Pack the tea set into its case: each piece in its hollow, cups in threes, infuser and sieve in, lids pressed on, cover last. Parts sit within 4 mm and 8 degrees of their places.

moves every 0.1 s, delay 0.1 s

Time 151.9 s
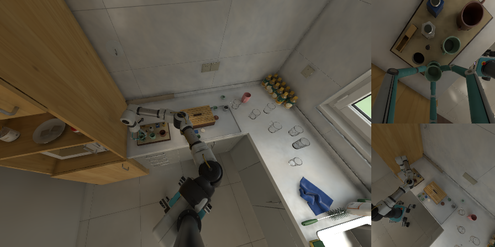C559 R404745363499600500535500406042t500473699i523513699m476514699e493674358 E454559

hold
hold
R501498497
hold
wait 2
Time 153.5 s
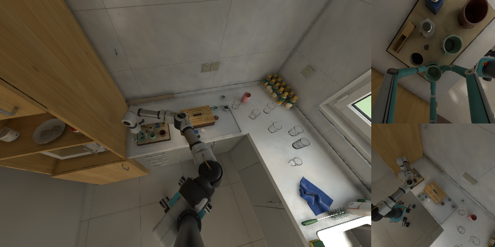C559 R404750363499600499535500406042t500473699i523513699m476514699e494677358 E454559

hold
hold
hold
hold
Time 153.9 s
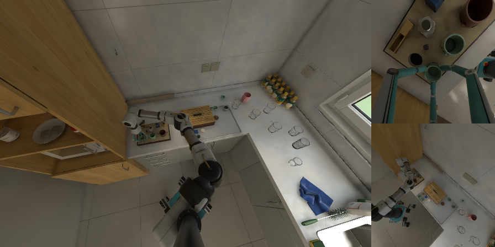C559 R404752362499600500535500406041t500473699i523513699m476514699e494677357 E454559

hold
hold
R501499500
Ri485494496
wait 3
Rt500504499i493497498m507495498
Rt500499500i500499500m500500501
Ri501500500m499500500
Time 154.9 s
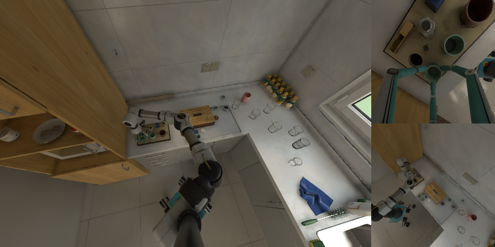C559 R404752363499600499535500406043t500472699i524514699m475514699e494677358 E454559

Rt500499500i501501500m499501500
Rt500498500i502501500m499501499
R500499498t500497500i502501500m498501500
Rt500493500i507504500m494503500
Rm495503500
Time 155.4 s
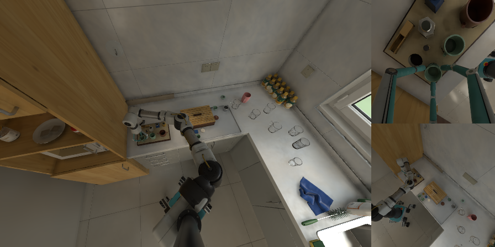C559 R404752363499600500535500406052t500468699i528516699m472516699e494677358 E454559

hold
Rt500498500
R502491499
R504478499500499500500
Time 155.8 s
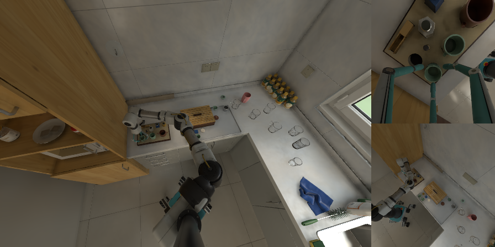C559 R404752363499600500535500406061t500463699i532519699m468518699e494677358 E454559

R517468500500498500500t500500501
R536466501500496500500
R555473502500494499500
R568483502500493500500
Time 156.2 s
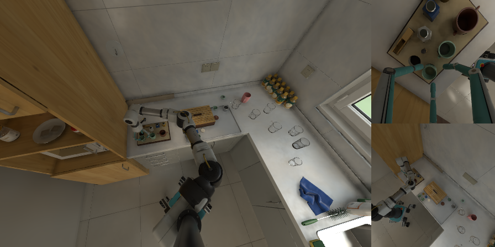C559 R413742363499600500539500408061t500463700i532519699m468518699e503673362 E454559

R574492502500492499500
R576499502499493499500
R576502502499492499500
R576503502499492499500
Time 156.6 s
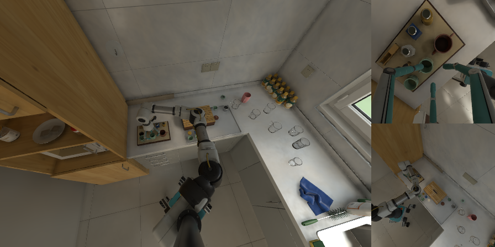C559 R436741365499600500546500411061t500463700i532519699m468518699e526673366 E454559

R577503502500492499500
R576503502500493499500
R576503502500493499500
R576503502500492499500
